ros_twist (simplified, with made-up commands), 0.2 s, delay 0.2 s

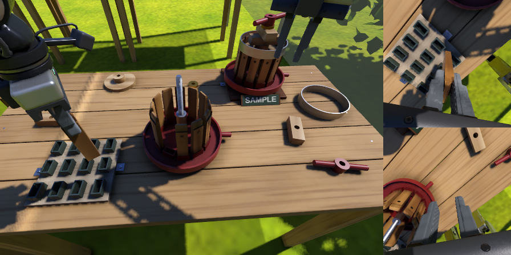R 459 -219 288, -1 0 -100, -49 -87 0, 25. L 356 207 210, 0 0 -100, -85 -52 0, 11. Base. Head -3 49. Camera 118 -5 466, 65 -4 -76, -6 -100 0

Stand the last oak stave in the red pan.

right_twist: {linear: {x: 0.000, y: 0.000, z: 0.000}, angular: {x: 0.00, y: 0.00, z: 0.00}}
right_gripper: {position: 0.025}
left_twist: {linear: {x: 0.029, y: -0.111, z: 0.046}, angular: {x: 0.01, y: 0.00, z: -0.68}}
left_gripper: {position: 0.000}
cmd_vel: {linear: {x: 0.000, y: 0.000}, angular: {z: 0.00}}
head: {pan: 0.00, tilt: 0.00}
